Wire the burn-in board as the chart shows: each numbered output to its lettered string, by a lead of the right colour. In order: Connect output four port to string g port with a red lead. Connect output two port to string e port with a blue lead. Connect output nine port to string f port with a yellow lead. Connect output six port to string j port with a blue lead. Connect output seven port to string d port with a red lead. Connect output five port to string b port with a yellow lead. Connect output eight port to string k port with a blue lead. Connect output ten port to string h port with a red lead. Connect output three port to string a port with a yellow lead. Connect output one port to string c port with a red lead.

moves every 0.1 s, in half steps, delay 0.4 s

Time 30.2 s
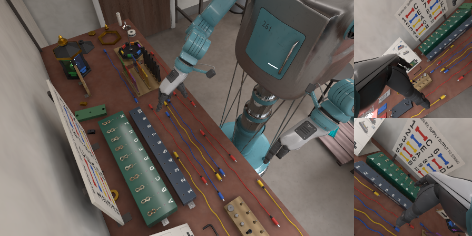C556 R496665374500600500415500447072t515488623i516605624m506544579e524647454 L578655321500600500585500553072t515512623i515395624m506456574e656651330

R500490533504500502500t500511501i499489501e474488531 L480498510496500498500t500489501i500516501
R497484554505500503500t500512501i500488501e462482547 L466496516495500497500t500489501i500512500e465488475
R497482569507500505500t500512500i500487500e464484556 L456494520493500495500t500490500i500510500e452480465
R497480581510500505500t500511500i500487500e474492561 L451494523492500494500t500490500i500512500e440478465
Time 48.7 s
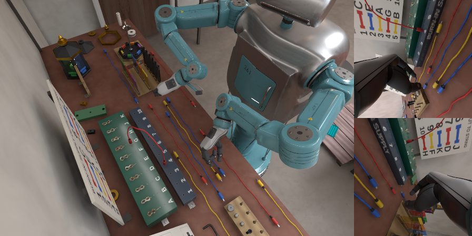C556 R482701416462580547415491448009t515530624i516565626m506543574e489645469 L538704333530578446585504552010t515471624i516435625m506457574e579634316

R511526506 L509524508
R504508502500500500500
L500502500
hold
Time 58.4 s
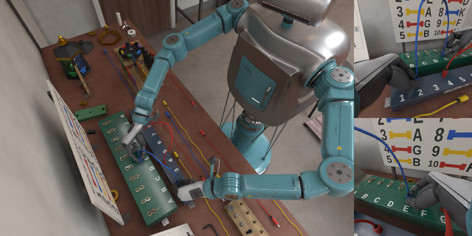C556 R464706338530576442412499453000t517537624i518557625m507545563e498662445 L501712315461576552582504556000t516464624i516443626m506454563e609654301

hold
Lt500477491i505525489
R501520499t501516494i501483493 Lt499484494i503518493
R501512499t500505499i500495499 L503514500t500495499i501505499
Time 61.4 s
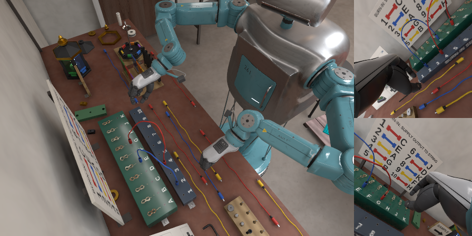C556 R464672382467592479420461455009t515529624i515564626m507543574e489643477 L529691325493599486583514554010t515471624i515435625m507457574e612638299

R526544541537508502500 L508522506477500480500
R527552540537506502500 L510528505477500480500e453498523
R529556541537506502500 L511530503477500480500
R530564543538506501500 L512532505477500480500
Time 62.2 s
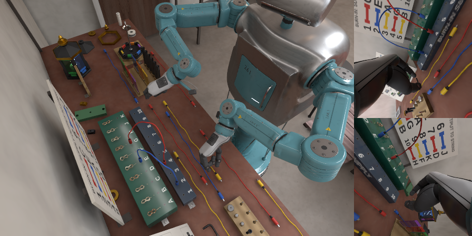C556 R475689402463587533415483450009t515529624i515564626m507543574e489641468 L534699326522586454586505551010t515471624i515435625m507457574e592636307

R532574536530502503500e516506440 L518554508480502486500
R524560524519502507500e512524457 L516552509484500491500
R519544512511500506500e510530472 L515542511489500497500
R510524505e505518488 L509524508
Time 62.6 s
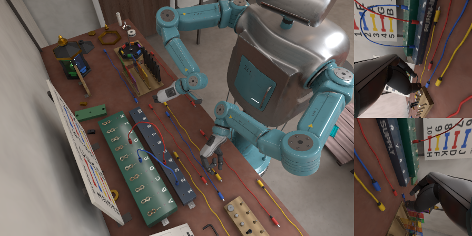C556 R482705412462573556414495449009t515529624i515564626m507543574e491641459 L537707326533573440587501549010t515471624i515435625m507457574e583641312

R503508500
L501502499500500500500
hold
R501502501
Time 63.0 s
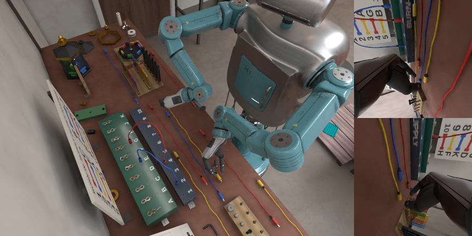C556 R486716417459563566414498449009t515529624i515564626m507543574e494644449 L541716328537564432587502549010t515471624i515435625m507457574e576648318

R501510501497500500500 L500506500
R501518501 L497514500500498503500
R500522500499500501500 L499520501
R501522499 L500522500
R501520499 L500520500
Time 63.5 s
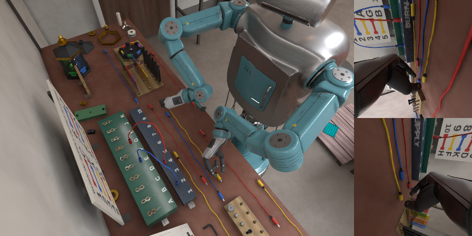C556 R487716417459563566414498449009t515529624i515564626m507543574e494645449 L541717328536564432587502549010t515471624i515435625m507457574e576649318

R500516500 L500516500
R500512500 L500512500
R500508500 L500508500
R500504500 L500504500
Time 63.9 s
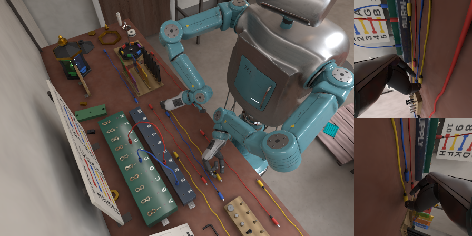C556 R487721417459564565414497449009t515529624i515564626m507543574e494648448 L541721328536564432587503550010t515471624i515435625m507457574e576652319

hold
hold
Rt501503501i500496500 Lt500498501i500504500
Rt500504500i500494500 Lt500496501i500505500
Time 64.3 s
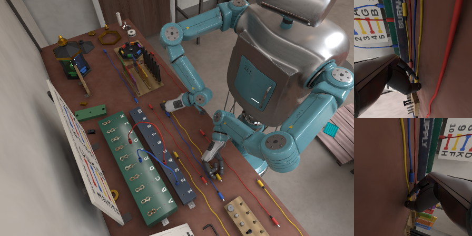C556 R487723417459564565414497449009t515529624i515564626m507543574e495650448 L541723328536564432587503549010t515471624i515435625m507457574e576653319

Rt500505500i500494500 Lt501496500i501505500
Rt501506500i501494500 Lt501494500i501506500
Rt501505500i501494500 Lt501494500i500505500
Rt501502499i500496499 L500502500i501506500
Rt501505498i501493497m500500498 Lt501497499i501504499
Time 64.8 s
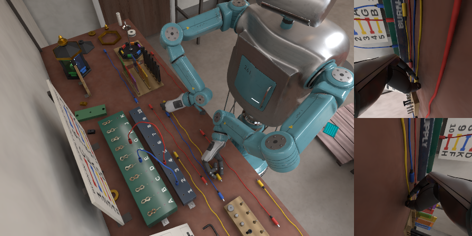C556 R487723417459564565414497449005t514532625i515560626m507543574e495650448 L541723328536564432587503549006t514469625i515439626m507457574e576654319

Rt501507497i501492496m500500497 Lt502493497i502508497m500500498
Rt501505498i501496498m500500497 Lt502490496i502510495m500500497
Rt501504499m500500497 Lt502491497m500500497
Rm500500497 Lt501490497i501512496m500500497
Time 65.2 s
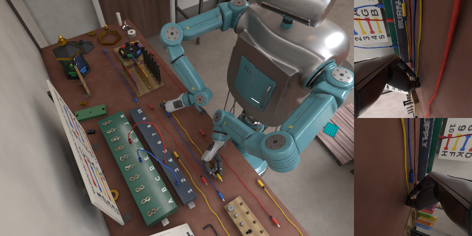C556 R487723417459564565414497449002t514533625i516558626m507543574e495650448 L541723328536564432587503549002t514466625i516442627m507457574e576654320

Rm500500497 Lm500500497
Li502511497m500500497
R499498499499500499500t501505499 L499498499t502489497i502512496m500500497
R495482494495500497500m500500499 L495482497504500502500t502488497i502513496m500500497
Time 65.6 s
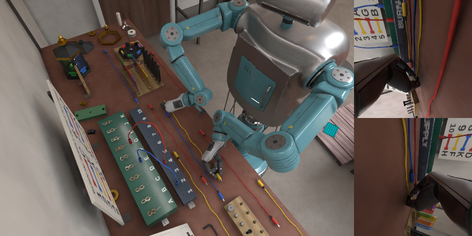C556 R487723417459564565414497449002t514533624i516557625m507543570e495650448 L541723328536564432587503549001t515465624i516442625m507457571e576654320

R492460491492500494500 L487460498510500505500t502489497i502512496m500500497e511464482
R487442488488500489500i500495499m500501498 L479436497515500508500t501492498i501508498m500500497e517448477
R479432489484500488500e486442545 L470420497519500512500t501493498i501506498m500499498e526444472
R476428492480500486500e487442557 L462412496523500517500e533444471
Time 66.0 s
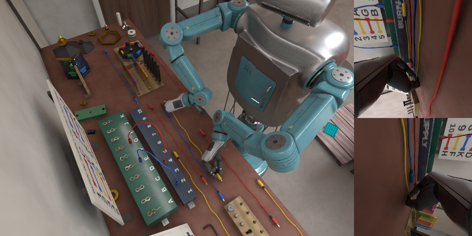C556 R487723417459565564414497449002t515534624i516557625m507544568e495650448 L541723328536564432587503549001t514465624i516443626m507456568e576654319

R475430493475500484500t501506498i501494498e489448566 L459408496524500518500i501507498m500499500e536446474
R472432496475500484500t501507498i501493498m500500499 L456406496524500521500m500500501e535452477
R470434497475500484500t501505498i501495498 L455408497524500524500e535458479
R470436497474502486500t501505499 L455408497525500526500e534462484
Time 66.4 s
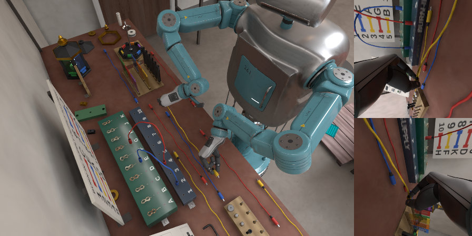C556 R483711414465574557414498449002t515534624i516557626m507544566e492641455 L535709328531574441587504550001t514466625i516443626m507456565e579644315

R472436498473502484500 L455408497525502526500
R472438498473500484500 L455412497524502524500
R470440497473500484500m500500501 L451414499525502526500
R469444498473502484500 L446418497525504526500
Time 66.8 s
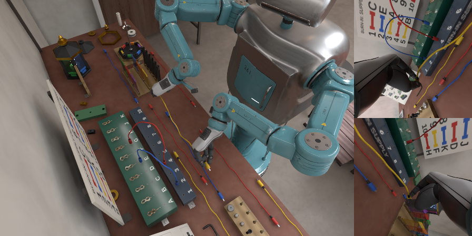C556 R478697412474587542414499449002t515534624i516557625m507545565e490631469 L525690327517588456586509551002t514465624i516442626m507456565e587634310

R467448500471502483500 L444424497525504526500e513482496
R466450498470500481500 L438430496525504526500e501490501
R466454498468500483500 L434436498524504527500i501508497e497496503
R466462498468502483500 L431446497524506527500t502492498i502509497
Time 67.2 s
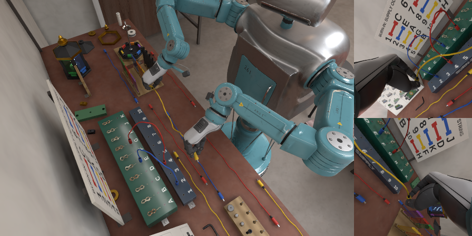C556 R472684411486596524413499450002t515534624i516557625m507545566e491627483 L514671328499596473584515552002t514465624i516442626m507456565e593628307

R467470500468502483500 L426456499523506525500t502490497i502510496m500500499
R467476500468500483500 L421468498520504525500t502489497i502511496m500500498
R466482498468500483500 L418478498520504525500t502488496i502512496
R466490498468502483500 L418490498518506524500t502486496i502513496m500499498
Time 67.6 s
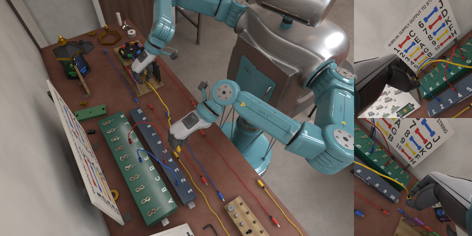C556 R466674410499600502413500451002t515534624i516557625m507545566e493628494 L500656328480598491583521552002t514466625i516443626m507456565e593626308

R469496495468502483500 L416502499518508524500
R472506493467502484500 L416524502521508524500
R475516487468502485500e502520511 L419546505521506521500t502487496e463544525
R483530483475502487500 L433568509520506517500
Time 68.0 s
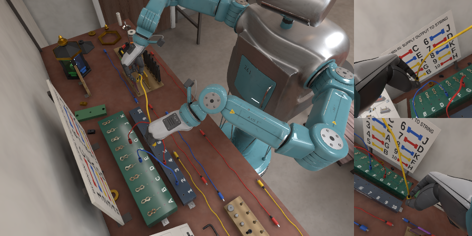C556 R459669408512597479413500451002t515534624i516557625m507545566e494631500 L482649328463593508580527553001t515465624i517443626m507456564e587629310

R490540480482500492500 L450586513518506514500
R497546476488500495500 L467598514515506508500
R503550473490500495500 L479600516514504504500
R506556473493500495500 L486598523517502498500t502489497i501512496
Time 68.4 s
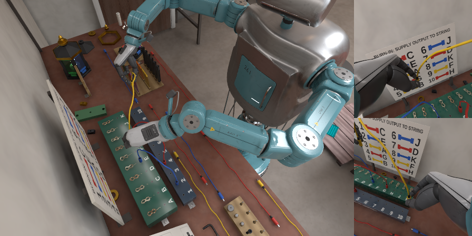C556 R454670405523588457412500453002t515534624i516557625m507545566e495636504 L465655329451584523579531553001t514465625i517443626m507455563e579636315

R506562471493500495500 L490596531520502493500t501493498i500508497e487540522
R506568468490500495500 L498584540521502484500t501494498i500507497m500501501
R506572468490500495500 L506570546521502479500t501493498m500501502
R505574469492500497500 L512560546523500477500
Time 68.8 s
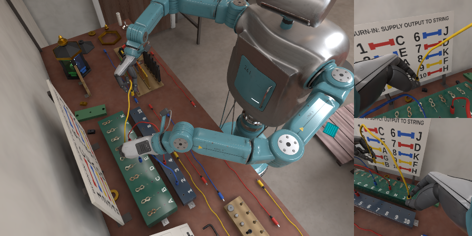C556 R454680400527582450412500453002t515534624i516557625m507545566e494641502 L458675332448578535579529554001t514465625i517443626m507455563e575649319

R506572473493502498500e496528474 L511554539520500480500m500500502
R505562482 L506544522511500488500
R503544489 L502534509
R502524496500500500500
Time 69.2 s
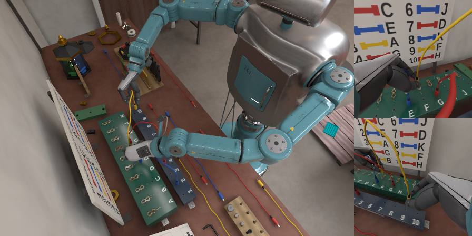C556 R455695393530578445412500452002t515534624i516557625m507545566e493648497 L458692342458577548582510556002t514466625i516443626m507456564e572656324

L500508497
Lt501491498i501509498
R500500500 L501502499t502490497i502510497m499500499
Lt502489497i502511497
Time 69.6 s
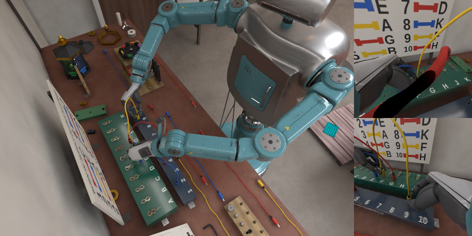C556 R456707389530576443412500453002t515534624i516557625m507545566e492653493 L459700346464576553582500557002t514466625i516443626m507455565e570660328

Lt502488497i502512496m500500498
Lt502486496i502514495
R499504501501500499500t501507498m500500499 L500502500497500503500t502484495i502516494
R496510501503500495500 L500506500494500508500t502483495
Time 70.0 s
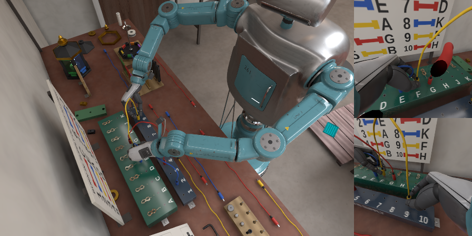C556 R456707389530576443412500453002t515534624i516557625m507545566e492654493 L460700346464577553582500557001t514466625i516443626m506455565e570660328

R497512500505500493500 L500510500494500508500t502485495i503515494
R499510499m500500499 L501512499t502483495i503516494
R499510499 L501510499
R500510500 L501510499
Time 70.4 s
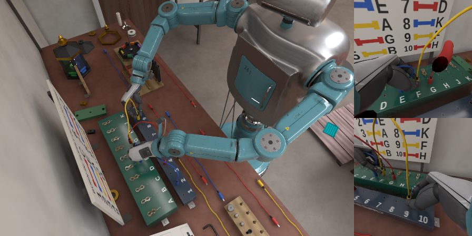C556 R456707389531576443412501453002t515534624i516557625m507545566e492654493 L459701346463577552582502557001t514465625i516443626m507455563e570660328

R500510500 L500512497
R500510500i501493498 L500512497
R500512500t500508498i501492498m500500499 L499512499
R500512500t500510497i501491497m500500498 L499514499
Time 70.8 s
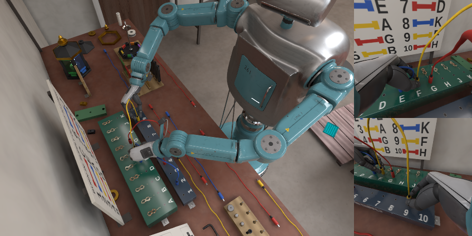C556 R456710389533577445412504453002t515534624i516558625m507545565e492654491 L460702346460577550582506556000t514465625i517443626m507455563e571661327

Rt500511496i502489496
Rt500512496i502488496
Rt500514495i502487495
R501510499
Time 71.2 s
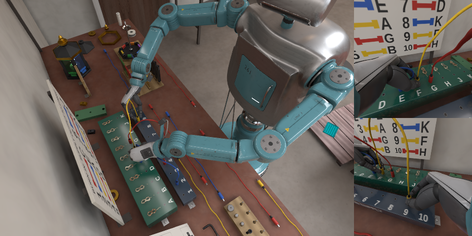C556 R456710389532576444412503453001t515535624i516557625m507545564e492655491 L460703346460577550582506556001t515465625i517443626m507455563e571662328

hold
hold
hold
R500514500t501516494i503484494 L500518497t502480493i503520492
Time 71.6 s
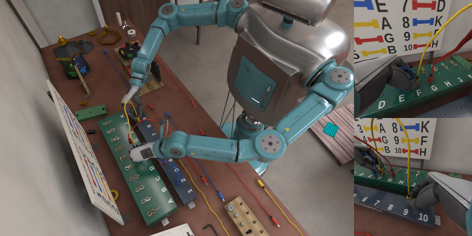C556 R456710389532576444412503453001t515535624i516557625m507545563e492655491 L459703346460577550582506556001t515465625i517443626m507455563e571662328

R501520501t501522491i504478490 L502522496t503474489i504526488
R501524501t501523491 L502526496t503473489
R501526501i503477490 L500530494i504526488
R500528500 L502534496
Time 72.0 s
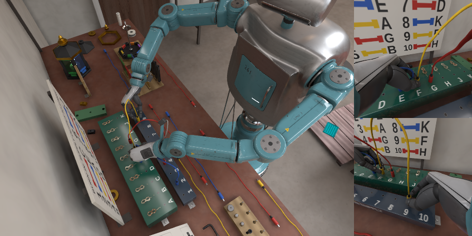C556 R456710389532576444412503453001t515535624i516557625m507545563e492655491 L459703346460577550582506556001t515465625i517443626m507455563e571662328

R500530500 L502536496500500497500
hold
R501522501
hold
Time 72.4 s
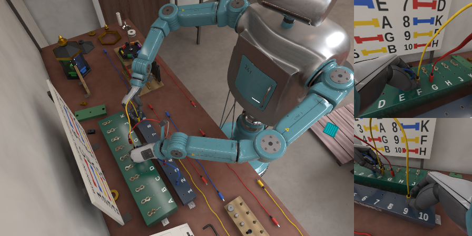C556 R456712390532576444412502453000t516536624i518557625m507545563e492656491 L460704346459576550582507556000t516464625i516444626m507455563e571663328

hold
hold
R500514500t501516494i501483493 L501518499i505526488
R500506500t500505499i500495499 L501508499t500483493i503518492m500500502
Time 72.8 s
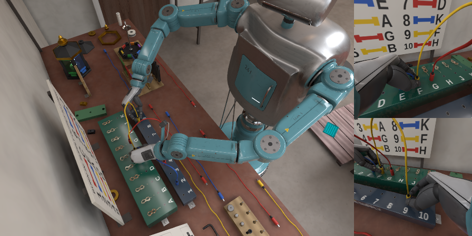C556 R456713390532576444412502453000t516536624i519557626m507545563e492657491 L460705345459576550582507556000t516464625i516443626m507455563e571664328

R500500500t500499500i499500500 L502502496t499497498i501503498m499501505
R500494503t499499500i499501500 L503496495t499506499i499493499m499501510
R497488508500500503500t500498499i500501499 L506492489t499507500i499492500m499501507
R492478515500500506500t500498500i500502499 L511486482t499507500i499492500m500500505e512488481
R493464525498500510500t500496500i499505499m500499502 L520472471498500504500t500504500i500496500m500499505e523482466
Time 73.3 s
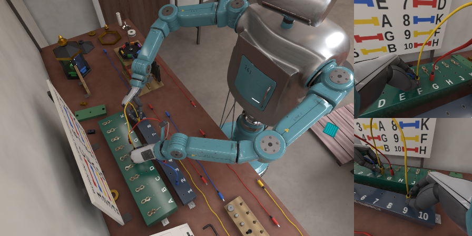C556 R456713390533576444412503453000t517535624i520557626m507545563e492656491 L460705345460577550582507556000t516464625i516443626m507456563e571663328

R501454531499500514500i498505500m500499506 L529454461494500508500t500501500i500499500m500499505
R521456532502500517500i497504500m500498507 L541436456488500516500i500501500m500499504
R541464531506500519500t499498500m499499507 L548432457480500523500m500500501
R549470528510500520500t499499501m499500505 L547432463476500524500m500500499
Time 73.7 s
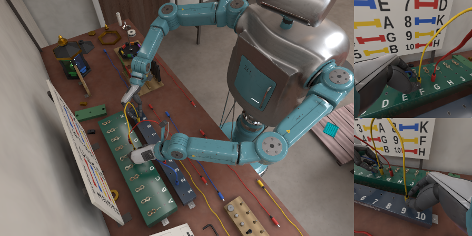C556 R455710392531577445412502453003t516533623i519559625m507545563e492655493 L461703344460577550582506556009t515470624i515436625m506457572e572662326

R552472526513502521500i499500500 L546434470473498521500m500500498
R551472524516502521500e511484528 L544434477471496518500m500500498
R550470523521504521500m500501502 L545436484468492512500
R549472518526504520500 L553446490469490504500
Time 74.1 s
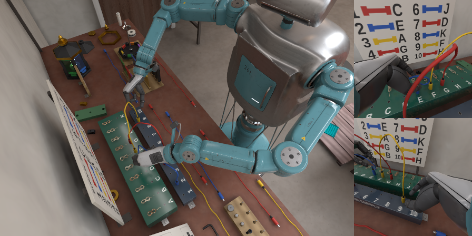C556 R458701398521581446412492453008t516530624i516564625m507543570e495651503 L468691335452577542581521555011t515472624i515435625m506456577e583659314

R549476513529504517500 L565458495469488495500e535470477
R548484506532506515500 L578472497472486487500
R544490501533506513500 L586486501474484480500
R541494495533504513500 L591498502477486475500
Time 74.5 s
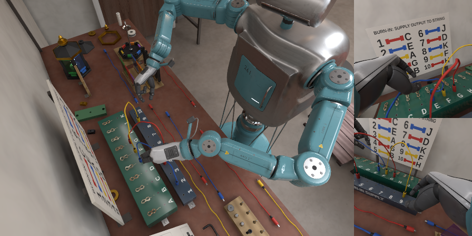C556 R468695404506589455413483453010t515529625i515565625m506543573e498648509 L478677329441577523575543551011t515471624i515436625m506456575e594658307

R539498492533504510500 L592504504479486470500
R536500492532504509500 L590510505481488469500e519468491
R533504492531504510500 L588514505481488469500e513470494
R532506490531504510500 L582518502481488469500e507476496
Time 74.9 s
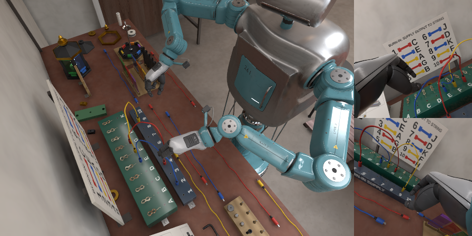C556 R478691407493597475413482454010t515529625i515565625m506544574e495645504 L494671327445584500573548549011t515471624i515436625m506456575e602652303

R528508489531504510500 L575524497481490466500
R522512489529504509500 L566530492481490466500
R520516490529504509500e499488423 L559536491481492466500
R518520490529502509500e503480425 L550542487481492466500
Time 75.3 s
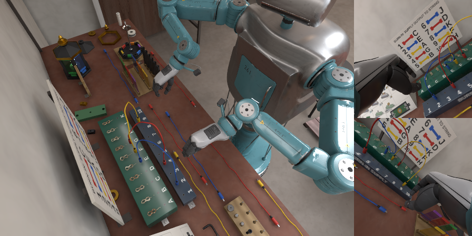C556 R485691407485599498413486453010t515529625i515565625m506544574e490642489 L514672327463591482577541550011t515471624i515436625m506456575e607647300

R515522490528502510500e507476427 L542546484481494466500
R510526491529502509500e511476428 L532552479479494468500
R506528489529502509500e516478427 L526558475481496469500
R502532487528502510500e518482430 L519562473481496469500
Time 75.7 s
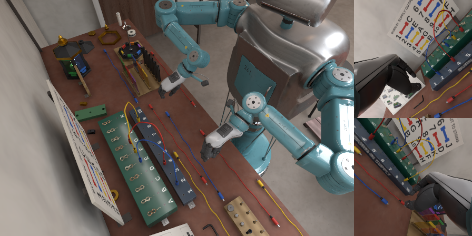C556 R490693405478595520413490453010t515529625i515565625m506544574e489640472 L530678326486593467581530550011t515471624i515436625m506456575e607644300

R502536487526500509500e522490432 L514566471481498469500
R501540489526500509500e522506438 L510570469479498470500
R499544490528500510500e523522439 L510574469479500470500
R496550487528500510500 L507576472479500473500
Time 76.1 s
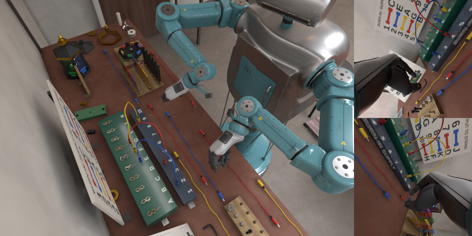C556 R492698404472587540412494452010t515529625i515565625m506544574e492635457 L538688321509588453585518550011t515471624i515436625m506456575e604646301

R494552487525500510500 L501574475480500478500
R494550490516500509500 L497566484484500485500
R492544494509500508500 L493550493489502494500
R495526497 L495526497
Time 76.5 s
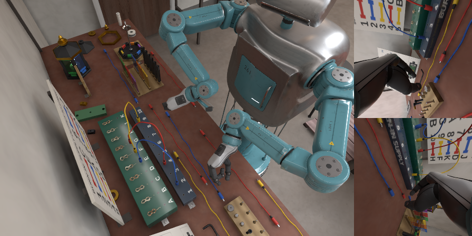C556 R492706402466575557413497452010t515529625i515565625m506544574e497637443 L542703314528576441587506549011t515471624i515436625m506456575e600651303

R499510499
L500500500500500500500
hold
L500502500
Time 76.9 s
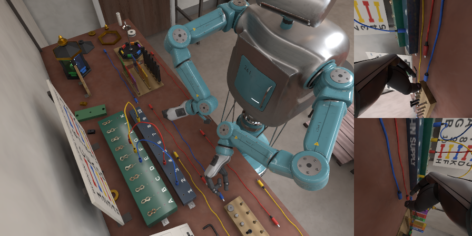C556 R490716401462564567412498452010t515529625i515565625m506544574e501645434 L542716310537564433587502549011t515471624i515436625m506456575e594658307

R501504501499500501500 L500506500500500503500
R503510500496500501500 L501512501e497500503
R503516500 L501518501
R500520500 L499520501
R500520500 L499520501
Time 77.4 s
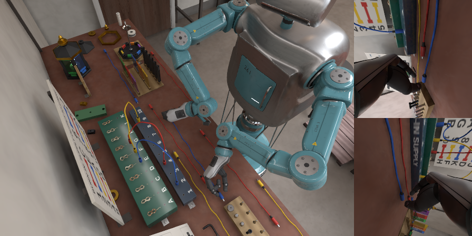C556 R490717400461563567413498452010t515529625i515565625m506544574e502646434 L541717309536564432587502549011t515471624i515436625m506456575e594659307

R500516500 L500516500
R500512500 L500512500
R500510500 L500510500
hold
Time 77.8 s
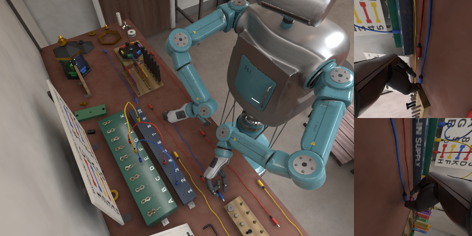C556 R491720400461565566413497452010t515529625i515565625m506544574e502648433 L541720310536564432587503549011t515471624i515436625m506456575e594660308

hold
hold
Rt501506500i500496500 Lt501496500i500505500
hold
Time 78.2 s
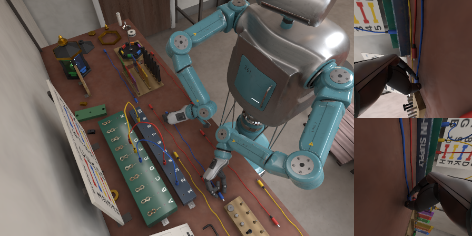C556 R491723400461565566413497452010t515529625i515565625m506544574e502650433 L541723310536564432587503549011t514471624i515436625m506456575e593661308

Rt501506500i500495500 Lt501496500i500505500
Rt501506500i500495500 Lt501496500i500505500
Rt501506500i501495500 Lt501496500i501506500
Rt501503499i500498499 Lt501496500i501507500
Rt502506498i501494498m500500498 Lt501499500i501504499
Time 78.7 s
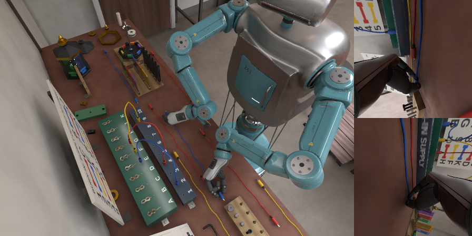C556 R491723400461565566413497452004t514534625i515561625m506544574e502650433 L541723310536564432587503549006t514469624i515439626m506456574e593661308

Ri501495498m500500497 Lt501495498i501507497m500500499
Rt501504498i500496499 Lt502491497i502510496m500500497
Rm500500497
Rm500500497 Lt502490498i502510497m500500497
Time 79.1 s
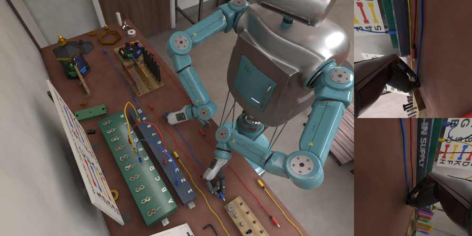C556 R491723400461565566413497452001t514536625i516560626m506544574e502650433 L541723310535564432587503549003t514467625i516442627m506456574e593661308

Rm500500497 Lm500500497
Lm500500497
hold
Lt501491497m500500497
